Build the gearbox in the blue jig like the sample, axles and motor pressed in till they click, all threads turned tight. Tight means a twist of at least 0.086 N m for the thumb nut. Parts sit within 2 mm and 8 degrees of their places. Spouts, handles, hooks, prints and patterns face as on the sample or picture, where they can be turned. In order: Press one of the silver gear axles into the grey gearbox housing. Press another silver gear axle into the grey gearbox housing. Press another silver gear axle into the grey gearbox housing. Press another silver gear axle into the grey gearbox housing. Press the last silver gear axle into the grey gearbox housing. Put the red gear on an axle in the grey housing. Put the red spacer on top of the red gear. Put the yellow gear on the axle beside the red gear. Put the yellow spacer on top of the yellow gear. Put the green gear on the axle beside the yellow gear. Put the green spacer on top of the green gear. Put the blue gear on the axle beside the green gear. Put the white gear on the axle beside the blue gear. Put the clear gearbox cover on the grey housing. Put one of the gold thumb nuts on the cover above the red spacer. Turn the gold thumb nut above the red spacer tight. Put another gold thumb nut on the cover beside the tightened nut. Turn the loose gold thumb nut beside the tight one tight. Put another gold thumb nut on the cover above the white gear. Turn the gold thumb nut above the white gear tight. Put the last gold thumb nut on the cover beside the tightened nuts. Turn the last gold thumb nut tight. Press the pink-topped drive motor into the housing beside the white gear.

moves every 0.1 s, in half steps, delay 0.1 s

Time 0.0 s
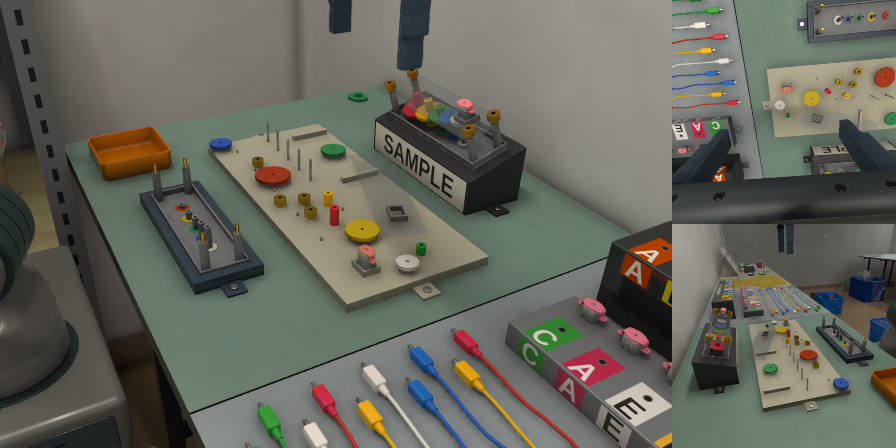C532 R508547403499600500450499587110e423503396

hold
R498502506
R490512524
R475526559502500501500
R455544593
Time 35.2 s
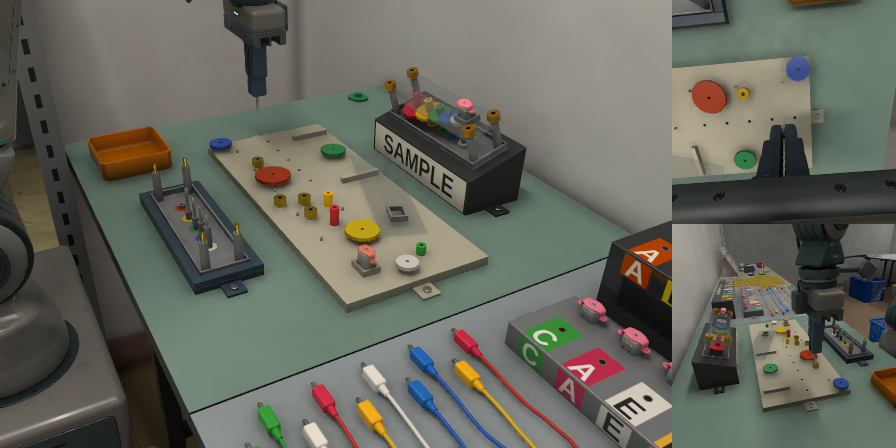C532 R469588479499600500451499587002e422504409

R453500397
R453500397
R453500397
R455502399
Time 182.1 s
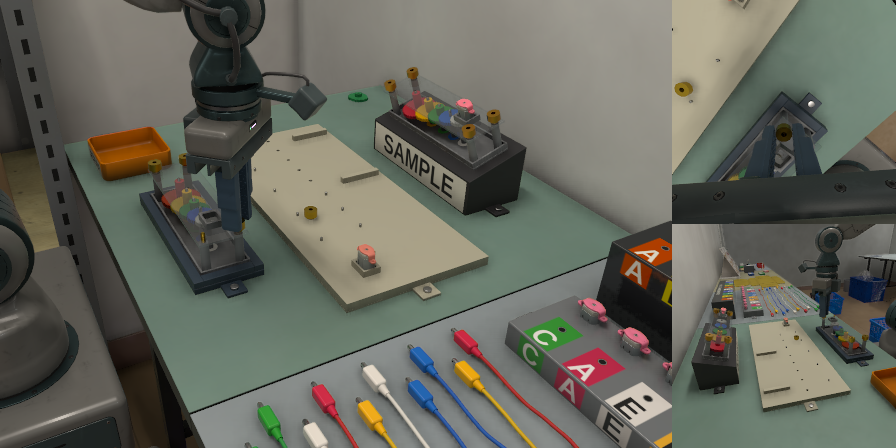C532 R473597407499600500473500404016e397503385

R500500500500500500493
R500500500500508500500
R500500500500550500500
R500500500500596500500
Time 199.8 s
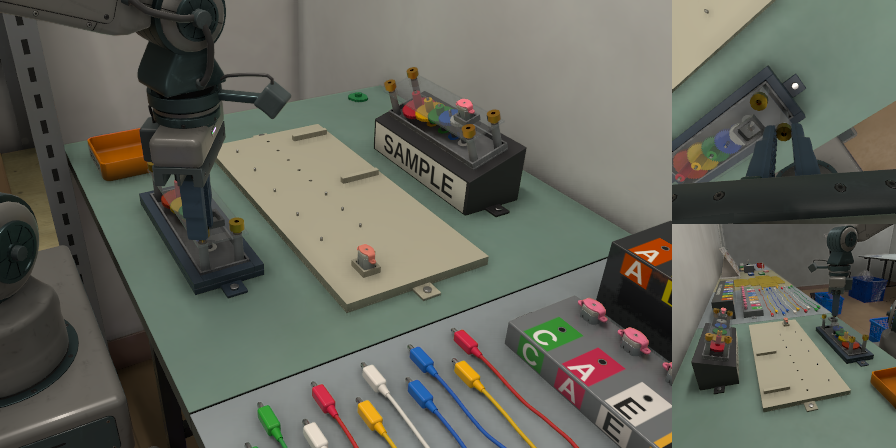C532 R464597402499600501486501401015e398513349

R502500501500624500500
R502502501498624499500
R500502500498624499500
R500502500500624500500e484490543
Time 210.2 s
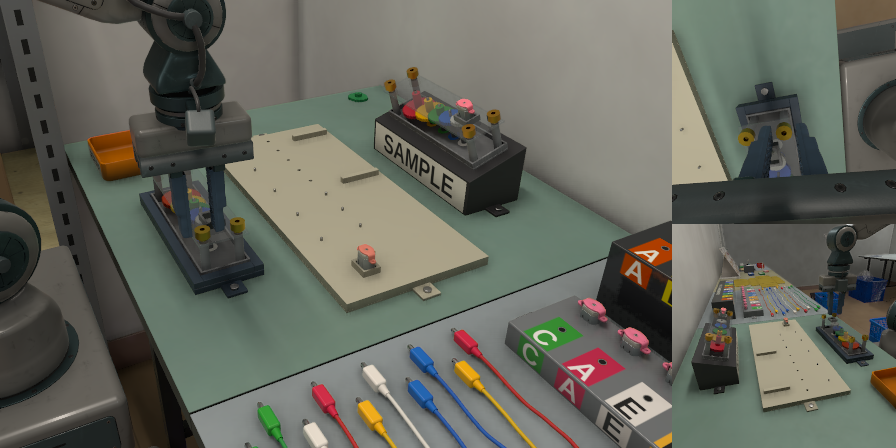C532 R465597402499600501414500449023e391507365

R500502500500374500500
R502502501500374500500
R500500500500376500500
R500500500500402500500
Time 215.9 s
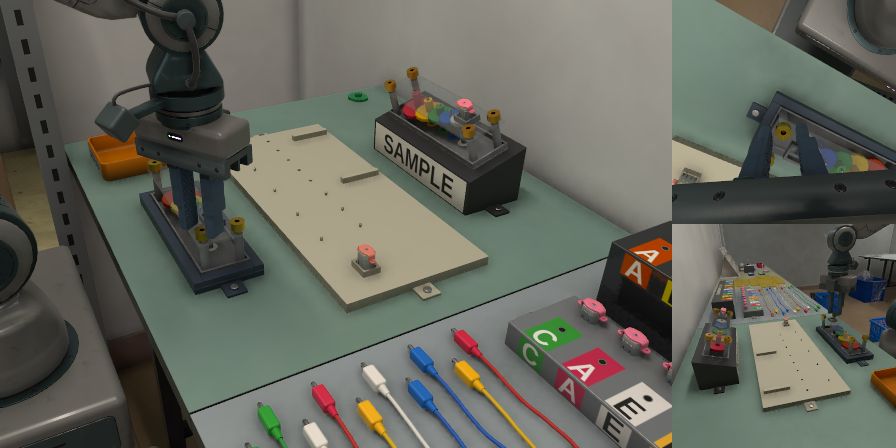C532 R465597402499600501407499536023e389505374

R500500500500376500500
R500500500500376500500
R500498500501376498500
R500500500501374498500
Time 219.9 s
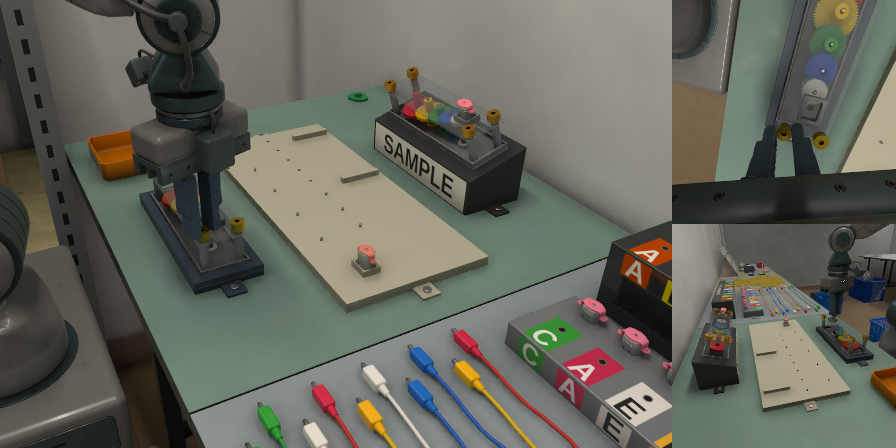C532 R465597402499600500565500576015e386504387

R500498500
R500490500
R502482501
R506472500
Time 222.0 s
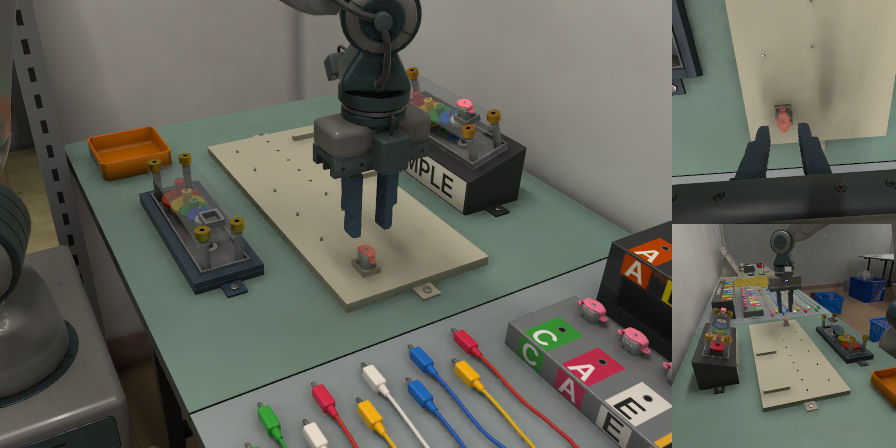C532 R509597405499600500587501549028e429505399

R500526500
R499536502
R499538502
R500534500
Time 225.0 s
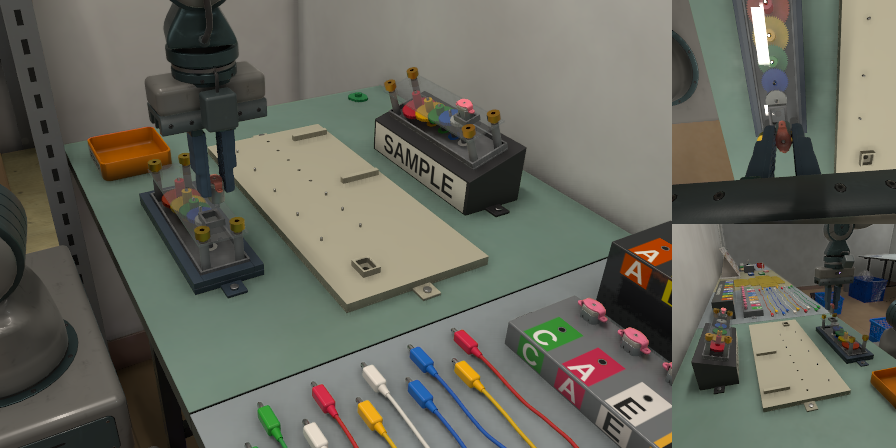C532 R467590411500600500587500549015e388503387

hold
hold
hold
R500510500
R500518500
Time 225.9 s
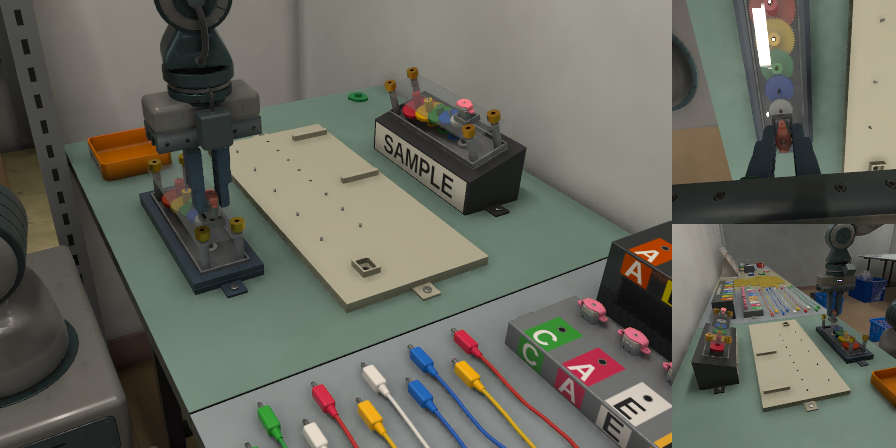C532 R466595411499600500587501549015e388503388

R500506500
R500506500
hold
hold
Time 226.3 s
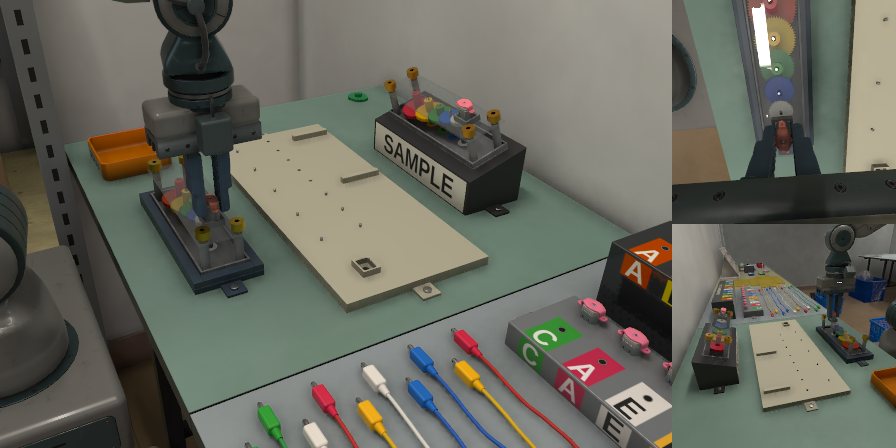C532 R466596411499600500587501549015e389503388

R500500500
hold
R500502500
R500506500
R500512500
R500518500
R500524500
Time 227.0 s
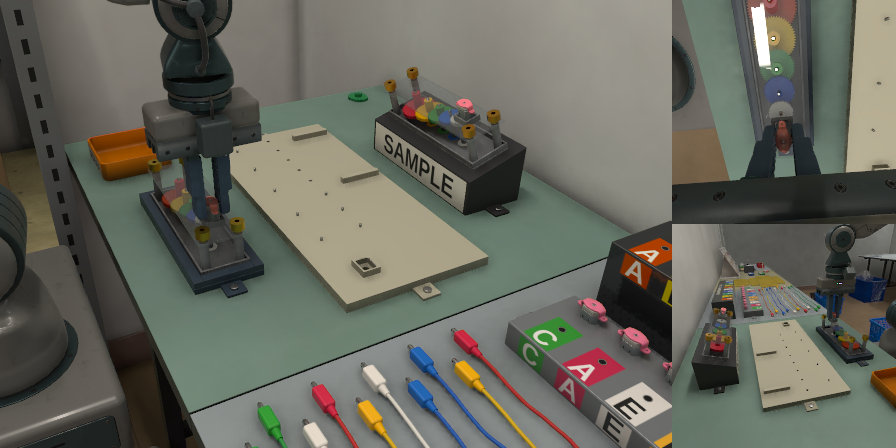C532 R466597411499600500587500549015e389503388

hold
hold
R500512500
R500502500
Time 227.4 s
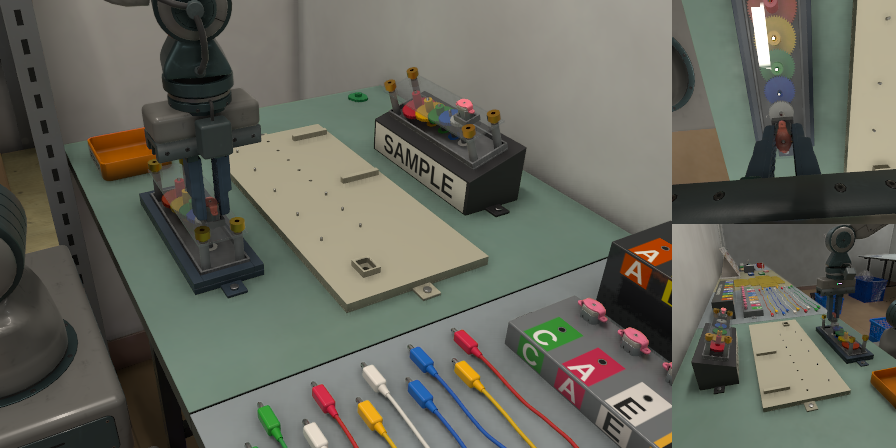C532 R466597411499600500587500549015e389503388

R500498500
R500494500
hold
hold
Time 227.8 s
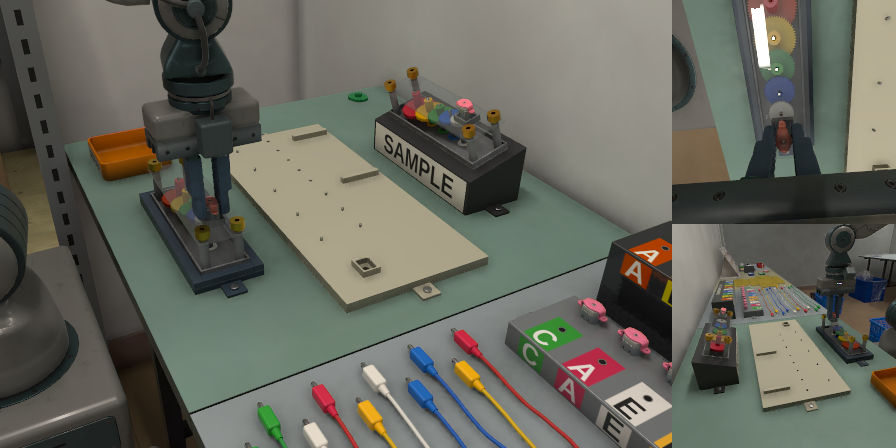C532 R466596411499600500587501549015e389503388

R500498500502500501500
hold
hold
R500500500
R500504500500500500511
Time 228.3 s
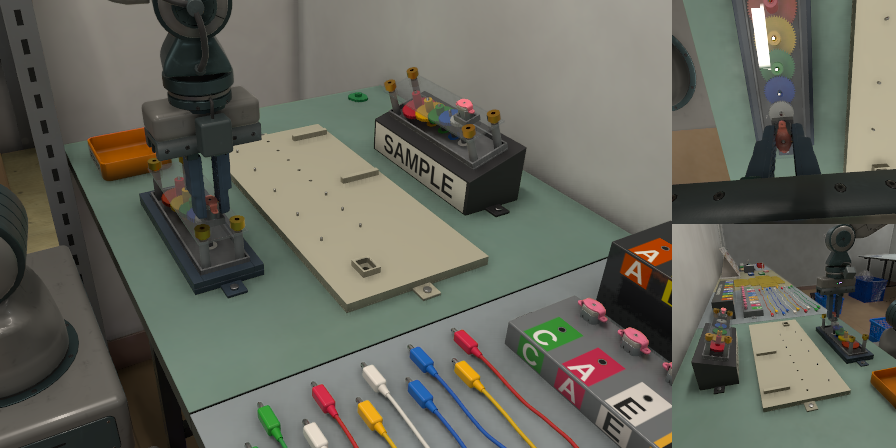C532 R466596411499600500587501549015e389503388

hold
hold
R500500500502500501500
R500498500
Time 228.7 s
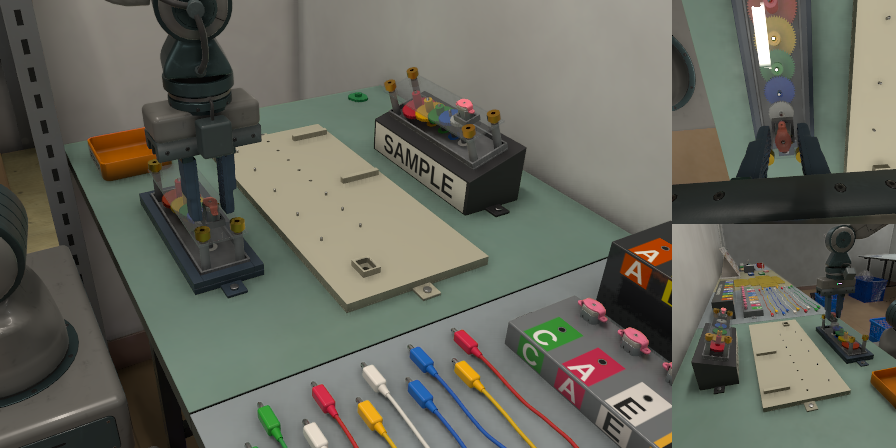C532 R466597411499600500587501549026e389503388

R500482500
R499462502
R495442509
R485434520
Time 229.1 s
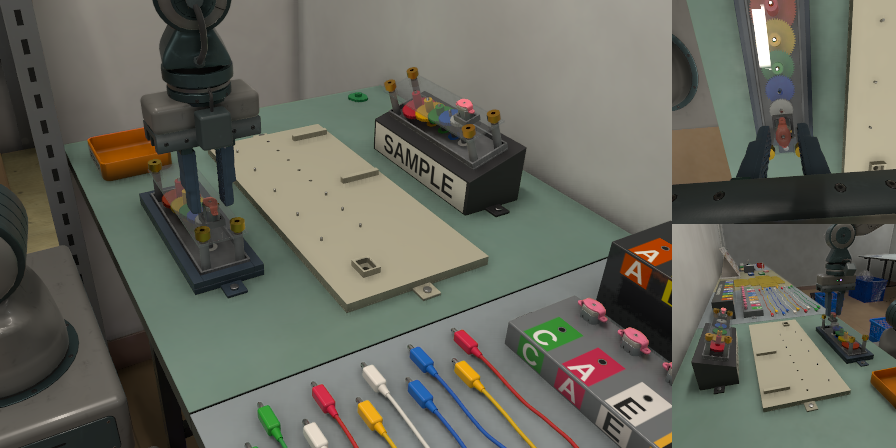C532 R466593411499600501587500549026e387503387

R469440543
R455454563500500500534
R448462571
R448466570
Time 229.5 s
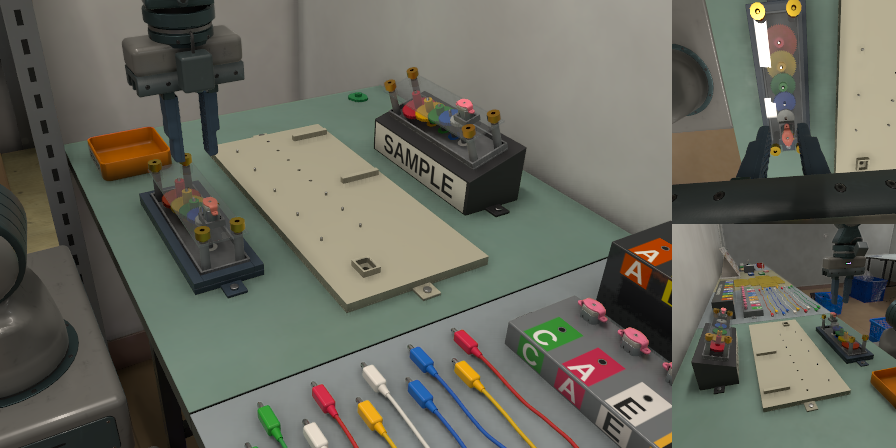C532 R460581419499600500587500549038e381505385

R459474554
R473484538
R488492519
hold
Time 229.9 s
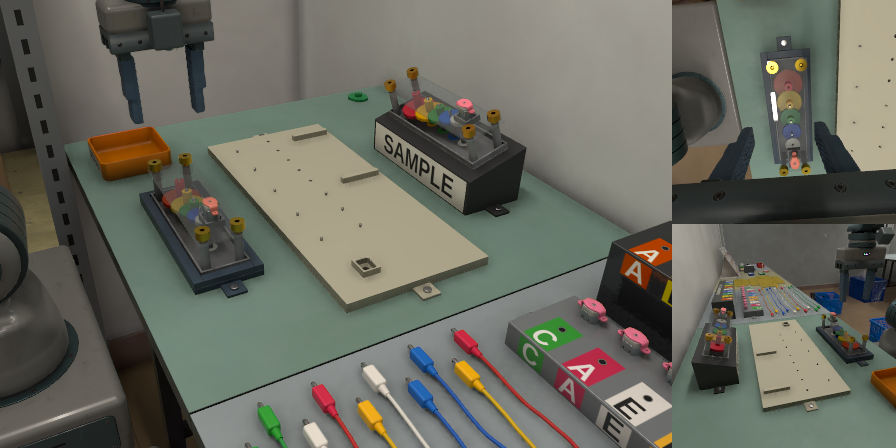C532 R451575431500600500587500550060e378506384

R500500500
hold
hold
hold
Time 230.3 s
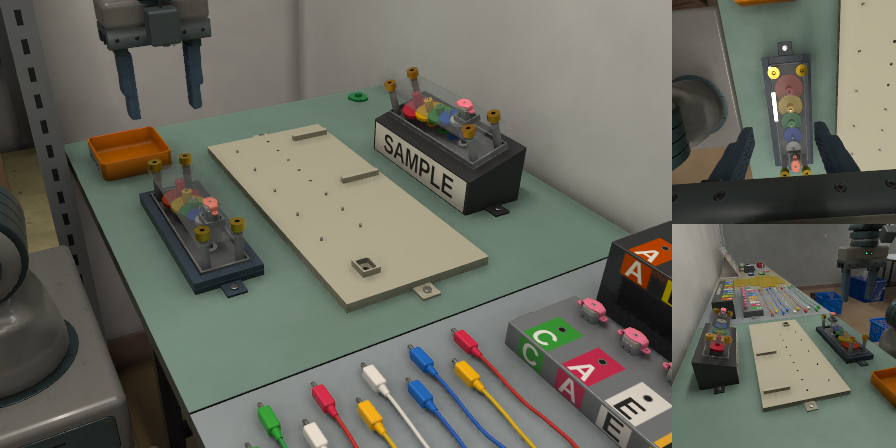C532 R451575432499600500587500550060e378506384

hold
hold
hold
hold
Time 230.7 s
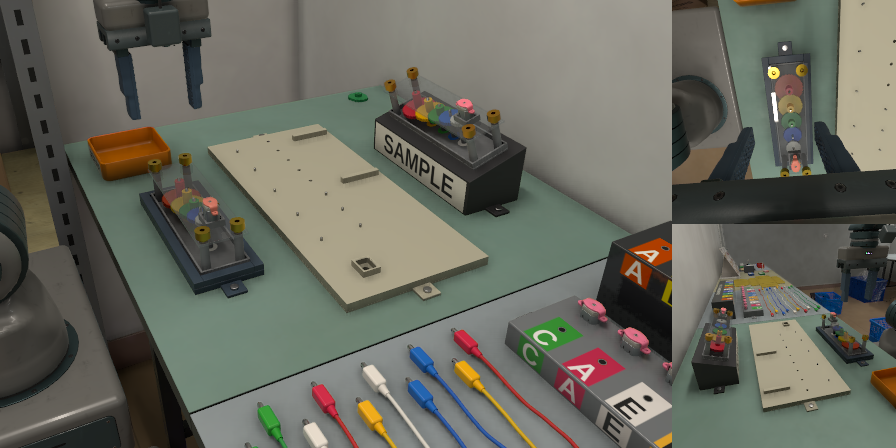C532 R451575432499600500587500550060e378506384

hold
hold
hold
hold
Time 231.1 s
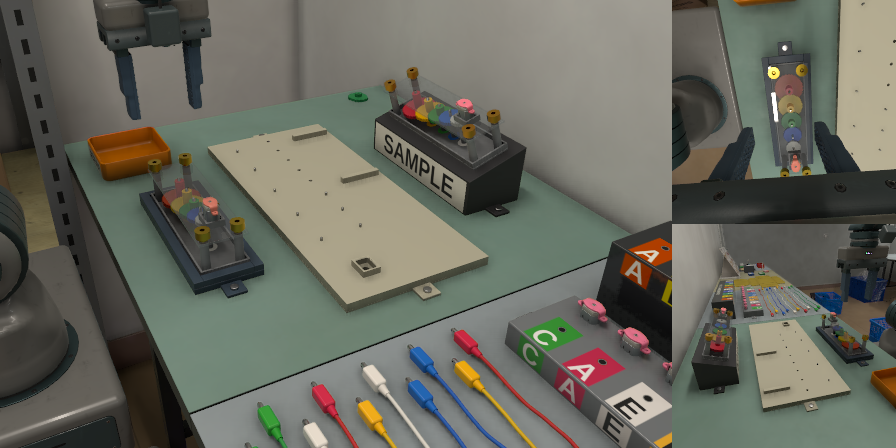C532 R451575432499600500587500550060e378506384

done
